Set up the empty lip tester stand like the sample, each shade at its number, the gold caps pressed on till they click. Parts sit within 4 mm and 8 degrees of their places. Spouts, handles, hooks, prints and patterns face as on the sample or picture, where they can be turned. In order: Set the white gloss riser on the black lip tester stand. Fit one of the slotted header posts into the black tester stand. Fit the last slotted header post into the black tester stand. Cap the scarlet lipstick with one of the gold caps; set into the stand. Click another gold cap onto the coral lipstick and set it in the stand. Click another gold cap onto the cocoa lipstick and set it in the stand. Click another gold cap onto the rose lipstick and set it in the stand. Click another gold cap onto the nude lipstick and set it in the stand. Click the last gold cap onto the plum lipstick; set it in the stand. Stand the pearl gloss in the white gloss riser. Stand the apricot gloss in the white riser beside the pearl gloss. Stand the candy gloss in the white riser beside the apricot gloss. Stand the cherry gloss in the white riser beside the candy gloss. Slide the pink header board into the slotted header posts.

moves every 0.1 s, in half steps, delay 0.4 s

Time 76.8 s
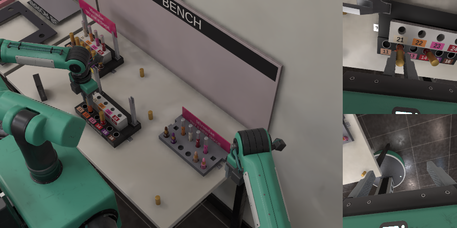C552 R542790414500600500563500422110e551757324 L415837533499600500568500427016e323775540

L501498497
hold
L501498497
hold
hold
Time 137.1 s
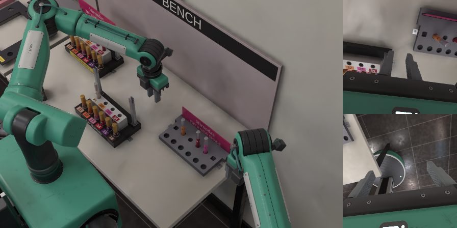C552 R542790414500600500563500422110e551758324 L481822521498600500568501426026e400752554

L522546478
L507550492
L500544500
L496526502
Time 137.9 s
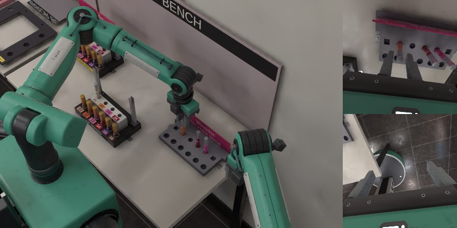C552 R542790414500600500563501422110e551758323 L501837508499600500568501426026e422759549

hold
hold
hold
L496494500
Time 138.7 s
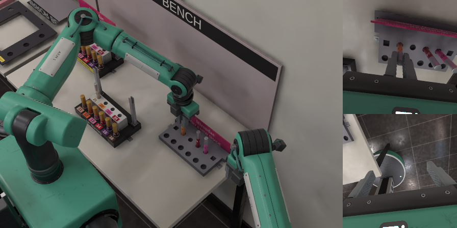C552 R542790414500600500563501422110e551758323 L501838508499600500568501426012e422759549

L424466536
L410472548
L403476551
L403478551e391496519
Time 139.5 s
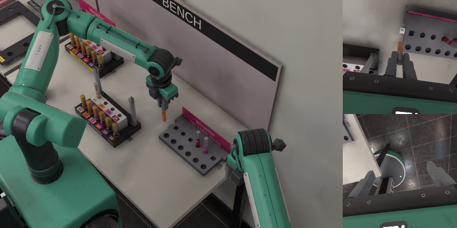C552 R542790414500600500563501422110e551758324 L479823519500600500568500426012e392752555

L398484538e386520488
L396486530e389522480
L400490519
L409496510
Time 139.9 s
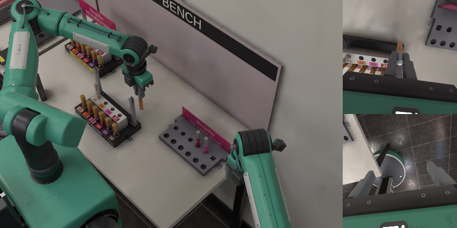C552 R542790414500600500563501422110e551758323 L458820529500600500568500426012e367756556

L436508505
L462518501
L486514498
L496504497
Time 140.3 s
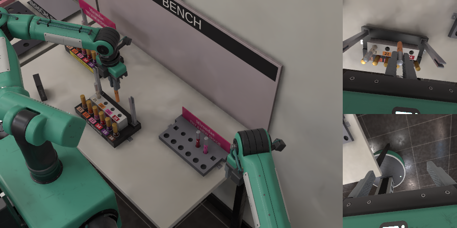C552 R542790414500600500563501422110e551758324 L437818535500600500568500426012e343763551

hold
hold
L499502498
L499508498
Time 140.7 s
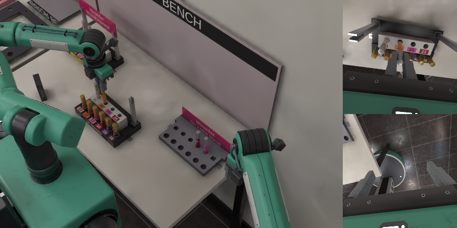C552 R542790414500600500563500422110e551758324 L430820535499600500568500426012e339765549

L499518498
L499524498
L499526498
L499524498
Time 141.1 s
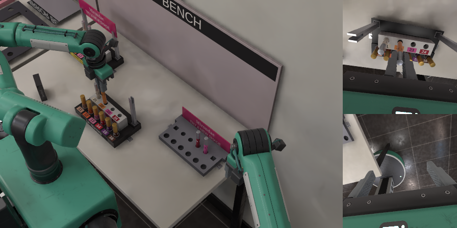C552 R542790414500600500563500422110e551758324 L430821535499600500568500426012e339766549

L497514499
hold
hold
hold
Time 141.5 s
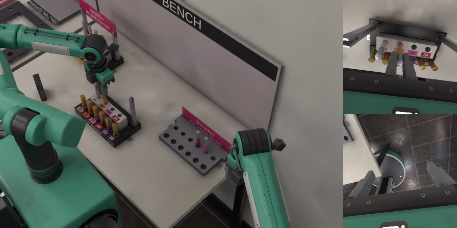C552 R542790414500600500563500422110e551758324 L430827535499600500568500426012e339767549

L499498498500500500514
hold
hold
hold
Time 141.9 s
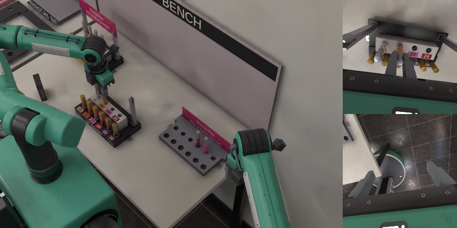C552 R542790414500600500563500422110e551758324 L430827535499600500568500426012e339767549

L499488498
L499468498
L504452498
L511448499
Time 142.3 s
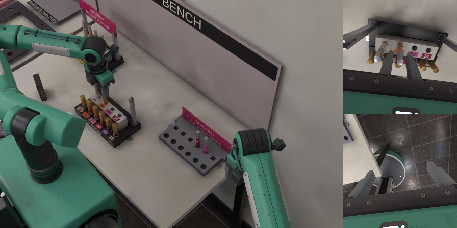C552 R542790414500600500563500422110e551758324 L430827535499600500568500426026e339767549

L534460501e538470514
L568478502e575458525
L592494496e602458529
L603502486e614460526
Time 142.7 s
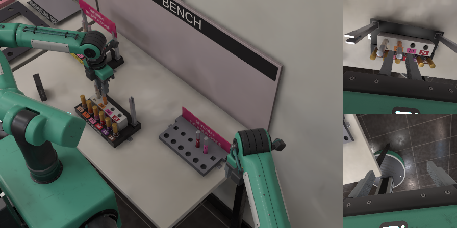C552 R542790414500600500563500422110e551758324 L431819535499600500568500426026e340765549

L605504477
L603504464
L597506453
L594508446
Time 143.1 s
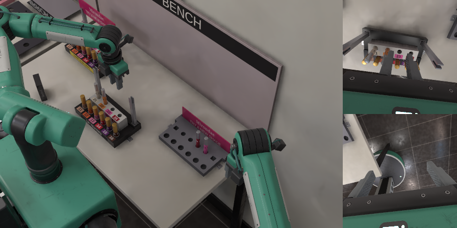C552 R542790414500600500563500422110e551757324 L449817535499600500568501426026e359756555

L589508442e614486492
L586508435e611484485
L581510430e608490479
L580510428e607494473
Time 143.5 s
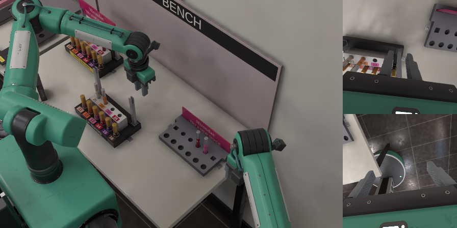C552 R542790414500600500563500422110e551757324 L470819526499600500568501426026e384752556

L580510428
L580510428
L579512429
L579512431e597508453
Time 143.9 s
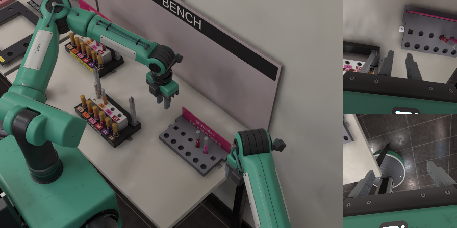C552 R542790414500600500563500422110e551758324 L489821512499600500568501426026e408749552

L578516436e593508449
L575518444
L558528460
L534540478
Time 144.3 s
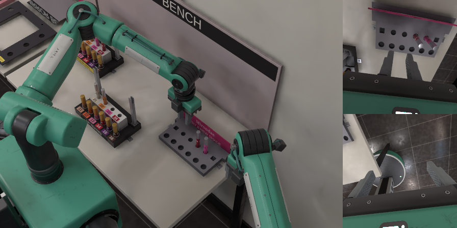C552 R542790414500600500563500422110e551758324 L507824497499600500568501426026e429750543

L513548494
L502548499
L498534501
L497514499
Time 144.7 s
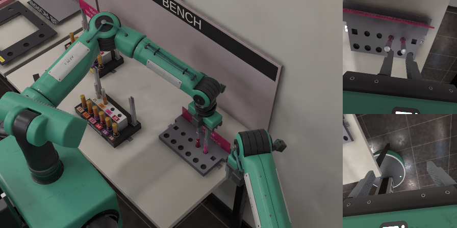C552 R542790414500600500563501422110e551757324 L520830487499600500568501426026e443754535

hold
hold
hold
hold
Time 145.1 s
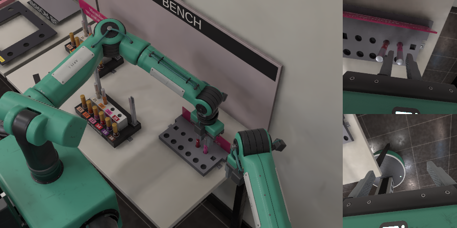C552 R542790414500600500563501422110e551757324 L520838487499600500568501427026e444759535

hold
L496498502
hold
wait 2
L498498501500498500474
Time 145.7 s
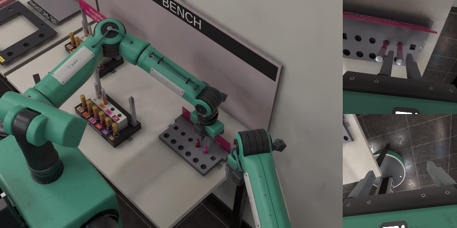C552 R542790414500600500563501422110e551757323 L520838487499600500568501426026e444759535

hold
hold
hold
L496484500
L496458500e496476497
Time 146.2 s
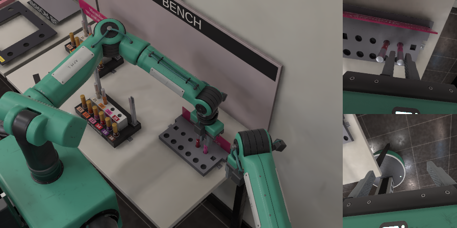C552 R542790414500600500563501422110e551757324 L520838488499600500568501427013e444759535

L490444498e491468500
L475448495e485472505
L449460492e469476518
L418472492e452478529
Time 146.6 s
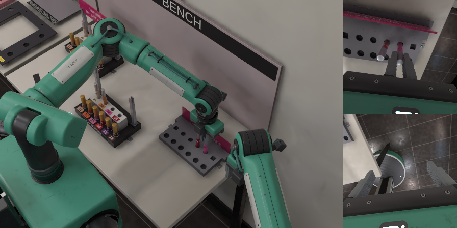C552 R542790414499600500563501422110e551758324 L520834488499600500568501427012e444756535

L399478495e437478536
L390482504e428482539
L389484515e418488541
L392486525e411492540
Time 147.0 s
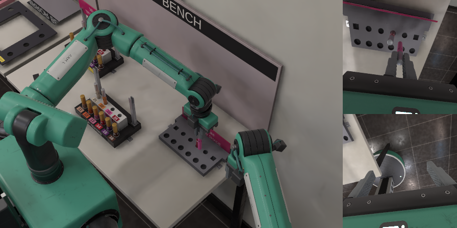C552 R542790414499600500563501422110e551757324 L510825486500600500568501427012e436750538

L395486535e403494538
L397486545e396498534
L402488554
L406488563
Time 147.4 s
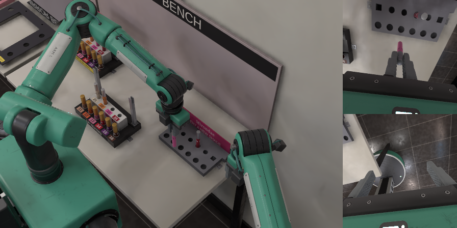C552 R542790414499600500563501422110e551757323 L487822489500600500568500427012e419746547

L409488568
L412490571
L417492575501502502500e377522504
L419492579e377526495
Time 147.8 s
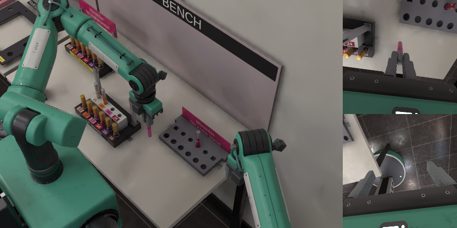C552 R542790414500600500563501422110e551757323 L467819499500600500568500427012e394748554

L421494575e385532489
L429498572
L444506557
L463516539
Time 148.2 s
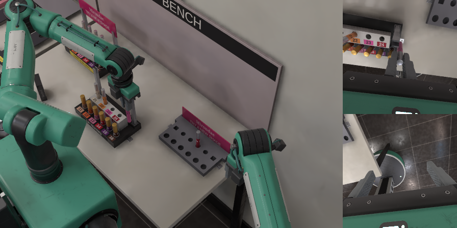C552 R542790414500600500563501422110e551757324 L449817515500600500568500426012e366753555

L482518518
L494510505
hold
hold
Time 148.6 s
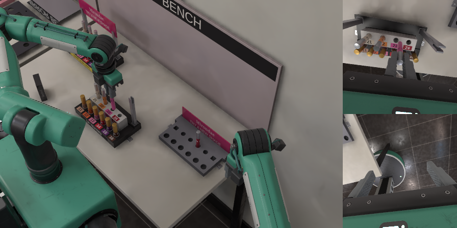C552 R541790414500600500563500422110e551758324 L437819527499600500568500426012e349760552

hold
hold
hold
L501498497
hold
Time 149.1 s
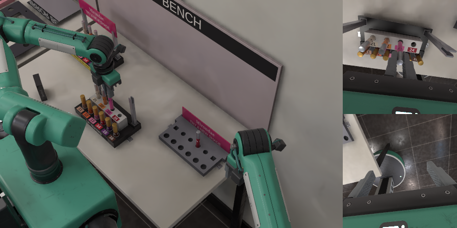C552 R542790414500600500563500422110e551757324 L436820528499600500568501426012e348761552

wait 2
L498502496
L498508496
L499512498
L500516500
L500516500
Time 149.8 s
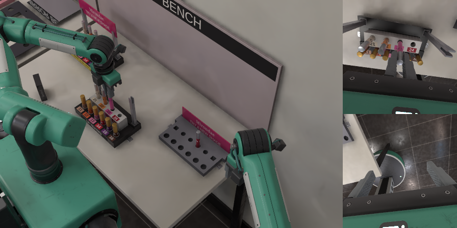C552 R542790414500600500563500422110e551757324 L437820528499600500568501426012e348761552

L497518499
L497518499
L499516498
L499508498
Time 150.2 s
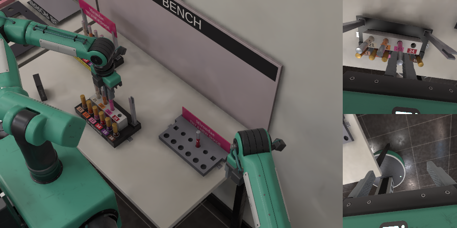C552 R542790414500600500563500422110e551757324 L437824528499600500568501426012e348762552

hold
hold
hold
L499500498502500499514
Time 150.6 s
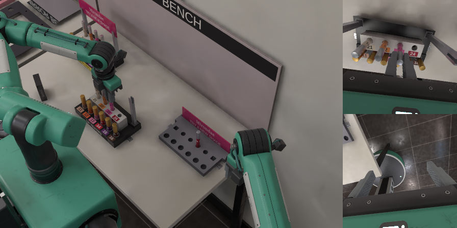C552 R542790414500600500563500422110e551757324 L437827528499600500568501426012e349763553

hold
hold
hold
L497486499
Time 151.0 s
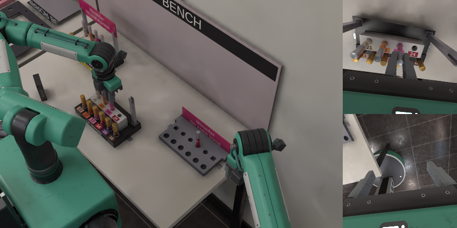C552 R542790414500600500563500422110e551757324 L437827528499600500568501426022e348763553

L497464499
L501450493e502480499
L507450483e514474502
L521462462e538470508
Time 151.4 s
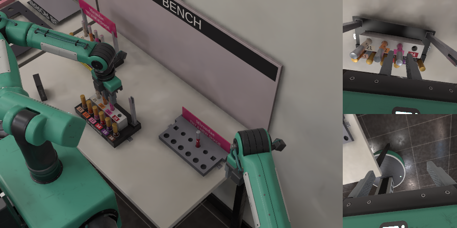C552 R542790414500600500563500422110e551758324 L437827528499600501568501426026e348763552

L541482435498500501500e572464515
L562496419
L579504420
L590506430
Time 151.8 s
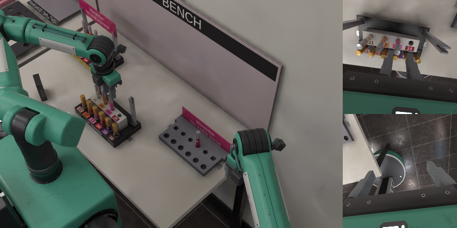C552 R541790414500600500563500422110e551758324 L439817524500600501568501426026e351758553

L597510444e637472496
L605510459
L607512469
L609512477
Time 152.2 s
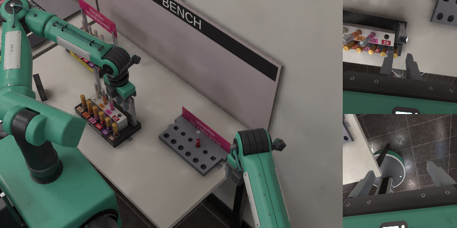C552 R542790414500600500563500422110e551757324 L455818508499600501568501426026e377750556

L612514482
L614514486e605506469
L611516485501498497500e601510465
L606518483e595514461
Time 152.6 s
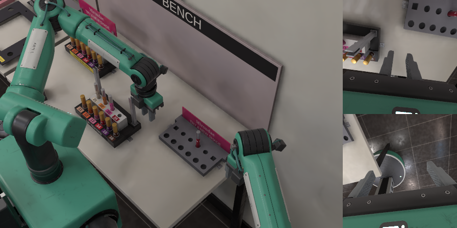C552 R542790414500600500563500422110e551758324 L478820501498600500568501426026e404748552

L599522479e590518457
L578530481
L547542487
L522550495
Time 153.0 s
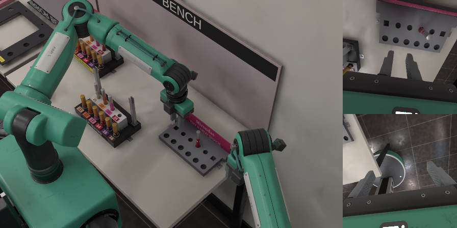C552 R542790414500600500563500422110e551757323 L502824497498600500568501427026e425749545

L504550500
L498536501
L497516504
hold
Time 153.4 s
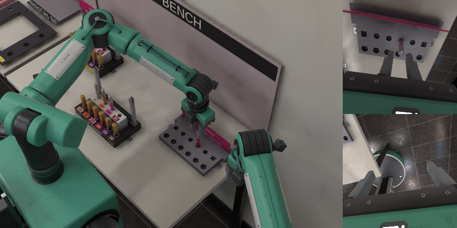C552 R542790414500600500563501422110e551758324 L514833494499600500568501427026e437755539

hold
L497498499
hold
hold
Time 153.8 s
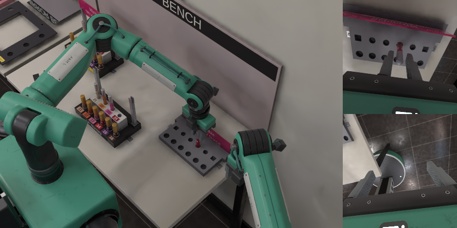C552 R542790414500600500563501422110e551758323 L514838494499600500568501427026e437758540

L496498502
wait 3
L498498501500500500474
hold
hold
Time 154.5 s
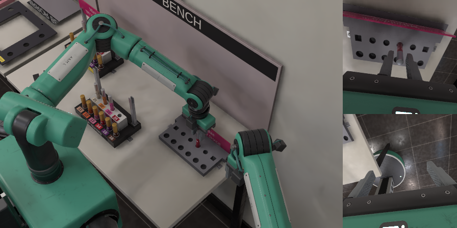C552 R542790414500600500563501422110e551758323 L514838494499600500568501427026e437758540

hold
L496484500
L496460500
L484448499e486470503
L459454498e469470513
